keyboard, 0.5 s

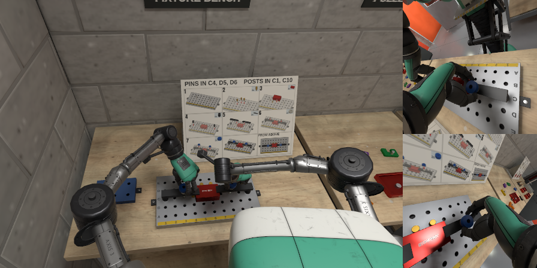R 147 794 527, 0 100 0, 69 0 72, 32, tips 16 21 125, 24 69 126, 6 68 125, -10 43 56, -22 42 51. L -33 795 505, 0 100 1, -72 -1 69, 32, tips 14 -22 125, 25 -69 125, 6 -69 125, -10 -42 56, -22 -42 51. Base. Camera 888, 3 71 70, 100 -4 0

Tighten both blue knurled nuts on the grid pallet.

R> r1 q55 l1 z8 thumb 0 -3 -1 index 0 6 0 middle 0 5 0 ring 0 -2 6 little 0 -1 4 L> a1 f1 q55 z8 thumb 0 4 0 index 0 -4 0 middle 0 -3 0 ring 0 1 4 little 0 1 1
